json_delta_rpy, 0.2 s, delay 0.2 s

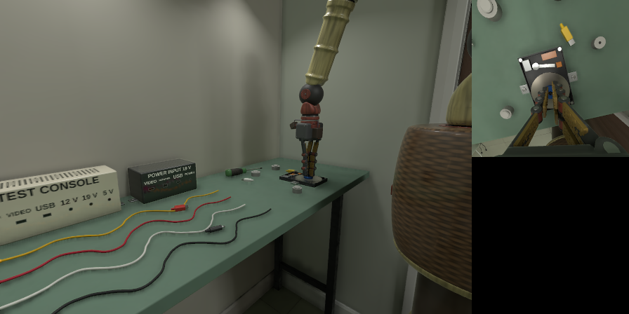R 477 9 861, 1 0 -100, -20 -98 0, 8. Camera 52 771 1083, 72 -67 -19, -68 -73 -2

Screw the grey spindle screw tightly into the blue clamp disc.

{"arm": {"position": {"x": -0.8, "y": -1.9, "z": -0.1}, "rotation": {"roll": -0.1, "pitch": 0.1, "yaw": -13.4}}}
